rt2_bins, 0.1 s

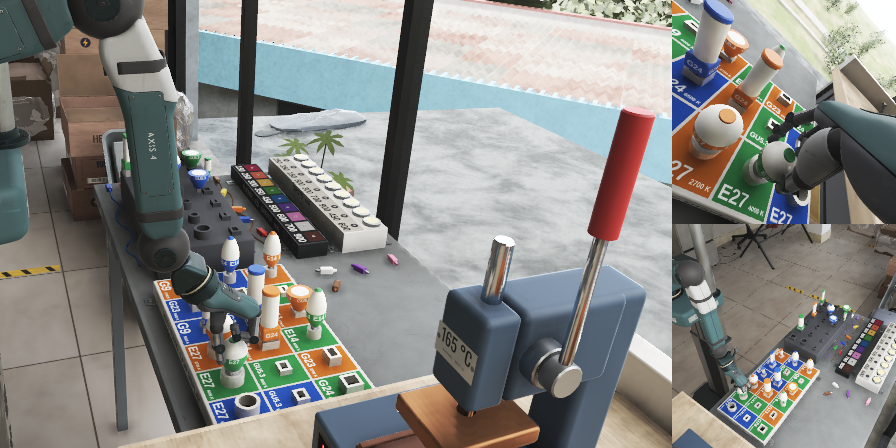R 119 495 98, 0 0 -100, 14 99 0, 17, tips -4 24 124, 34 66 125, 6 44 69. Base. Camera 1020 198 787, -81 41 -42, 41 90 10

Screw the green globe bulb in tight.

0 128 128 128 128 128 128 251 131 125 129 128 130 128 128 128 128 128 128 128
